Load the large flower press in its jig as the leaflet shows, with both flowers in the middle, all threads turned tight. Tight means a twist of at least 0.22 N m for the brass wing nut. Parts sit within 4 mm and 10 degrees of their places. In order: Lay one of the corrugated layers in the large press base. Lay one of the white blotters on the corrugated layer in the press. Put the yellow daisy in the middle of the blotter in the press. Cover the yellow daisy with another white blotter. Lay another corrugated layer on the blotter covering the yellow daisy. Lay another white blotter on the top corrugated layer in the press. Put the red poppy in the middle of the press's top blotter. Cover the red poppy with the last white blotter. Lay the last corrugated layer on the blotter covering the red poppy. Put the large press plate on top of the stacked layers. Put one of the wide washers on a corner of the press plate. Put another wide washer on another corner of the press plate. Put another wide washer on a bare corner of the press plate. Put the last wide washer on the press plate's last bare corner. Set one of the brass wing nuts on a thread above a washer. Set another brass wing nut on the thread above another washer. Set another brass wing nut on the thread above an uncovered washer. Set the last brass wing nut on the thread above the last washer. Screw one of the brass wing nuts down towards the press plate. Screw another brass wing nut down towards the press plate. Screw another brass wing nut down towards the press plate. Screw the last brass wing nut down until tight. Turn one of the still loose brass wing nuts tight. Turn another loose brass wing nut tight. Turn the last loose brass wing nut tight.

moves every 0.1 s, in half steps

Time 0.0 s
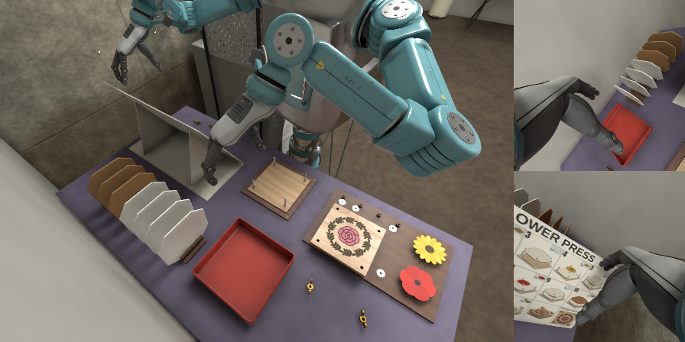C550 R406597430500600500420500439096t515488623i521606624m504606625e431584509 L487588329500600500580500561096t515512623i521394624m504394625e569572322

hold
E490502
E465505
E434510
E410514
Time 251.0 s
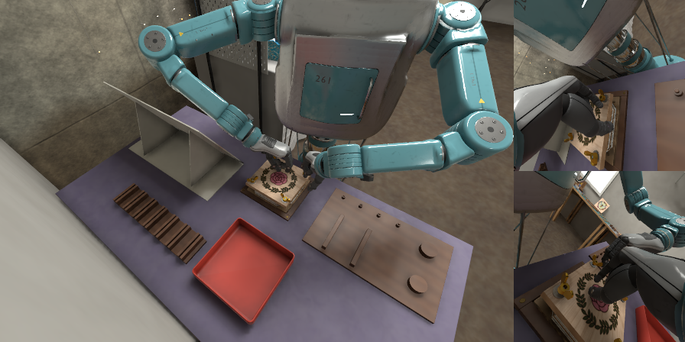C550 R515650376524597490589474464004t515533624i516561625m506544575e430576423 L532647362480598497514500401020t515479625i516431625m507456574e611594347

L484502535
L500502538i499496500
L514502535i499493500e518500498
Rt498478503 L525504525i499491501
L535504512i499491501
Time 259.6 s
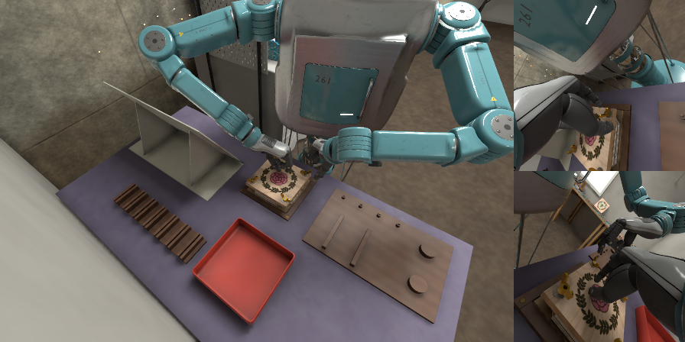C550 R515650376524596490589474464004t515533624i516561625m506544575e430576423 L538642369480598497514500401022t515479625i515428625m507456574e618592346

R495484504t498463500i499511500 Lt500489500i500510500
R487458506499490503500t499463499i500510500 L497500499t500495499i500504499m500500499
R478438509496478506500t500481498 Lt501484496i502515496m500500497
R472438511493468511500t501512500i500502500 L493488498499496498500t500497500i500503500m499500500e492484496
R470452512494464513500t501522500 L484466495496492493500i499500502
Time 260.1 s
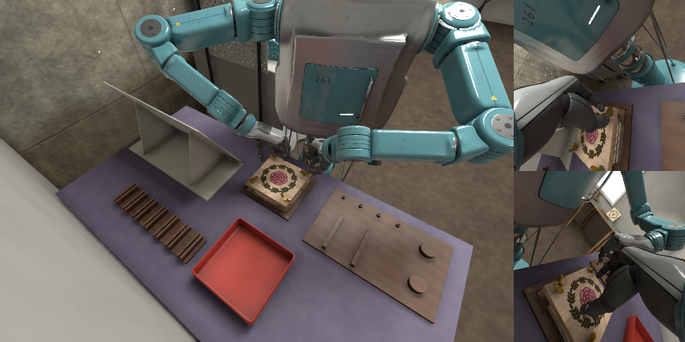C550 R510637378519598491596479481037t514506625i515572625m506544575e428571429 L537640368481598496516499401002t515465623i516440624m506456573e617591345

R469468514496464512500t501520500 L469462489491486486500t500504501i499495501m500500502
R469480521498464513500 L453480486487480481500t501487496i502513496m500500499
R476498535501468516500 L446498482484476478500t500500501i500501500m500500501
R483522552507472521500t500502500 L443508481484476476500t501494499i501505499m500500499
R491536556509480520500e501494491 L448522483485478480500t500507502i499494502m500500501
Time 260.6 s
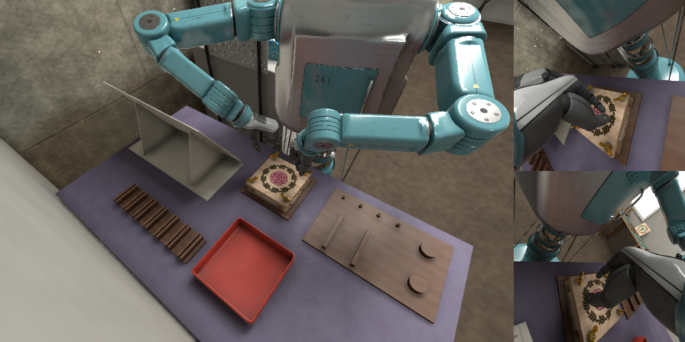C550 R503637388506600496599494510022t515521624i515572625m506544575e427569431 L525638363502598482533482407000t516462623i517443624m506456574e601583345

R497538547509488516500 L460546486489482485500t500505501
R500526534508494510500 L476558491492488490500
R501512516504498505500 L491554497
L498542501e496514506
L500536500
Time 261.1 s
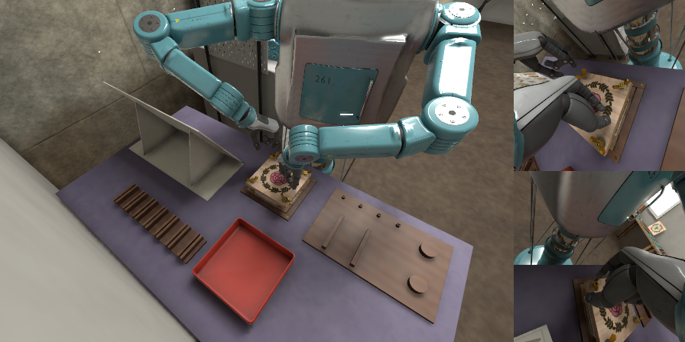C550 R503641394500600500599500514022t515521624i515572625m506544575e427569429 L521649362510597478538476411005t515468624i516439625m506456575e592586349

L500526500
hold
L504518492i499494503
Li498492503
Li498490503
Li498489503
Li498487503
Li497486504
Li497485504
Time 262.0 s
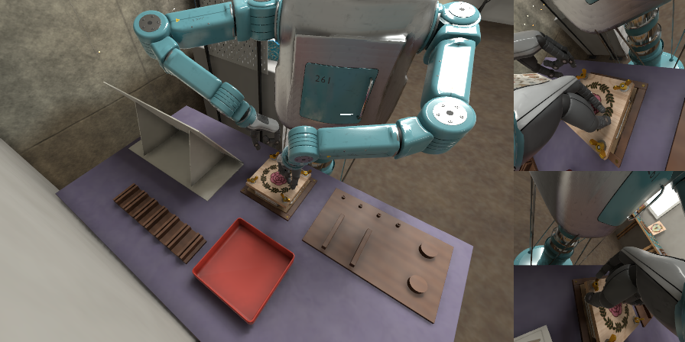C550 R503641394500600500599500514022t515521624i515572625m506544575e427569429 L520651363509597479538477411003t515468625i517444624m506456575e591587349

Li497484504
Li497483503
R499502496 Li497483503
Li497482503
R497502497 Li497481503
Li496480504
Li496480504
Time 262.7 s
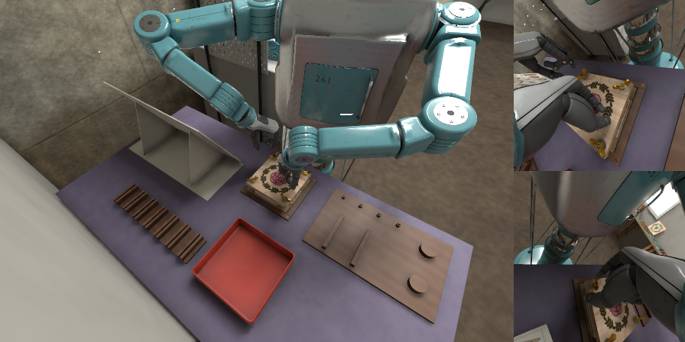C550 R502641393500600500599500514022t515521624i515572625m506544575e428569429 L520650362509597479538477411003t515468625i516443625m506456575e592587349

R499504498 Li496479503
R499514498 Li496478503
R497526499 Li496477503
R497530499 Li496477503
R499526498 Li496476502
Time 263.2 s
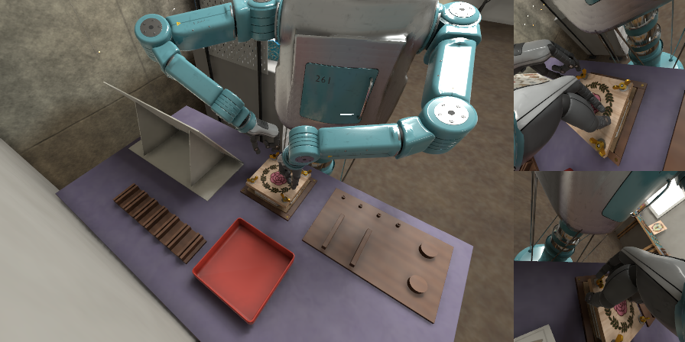C550 R502647393500600500599500514022t515521624i515572625m506544575e428571428 L521650362509597479538477411004t515468625i516442625m506456575e592586349

R513516494
R526506489 Li496475502
R525500479
R515500470
R499500465i499502500 Li496475503
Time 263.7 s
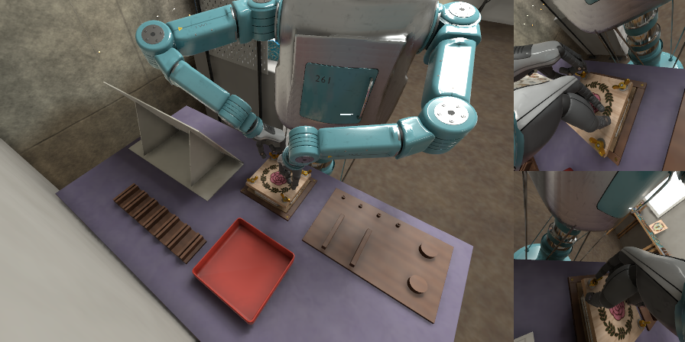C550 R507648389500600500599500514022t515521624i516572625m506544575e430572421 L521650362509597478538477411004t515468625i516441624m506456575e592587349

R484500463i499502500 Li495474503
R468500475
R460500486 Li495474503
R459502503i500497500e490492528 Li495474503
R466502518i500495500
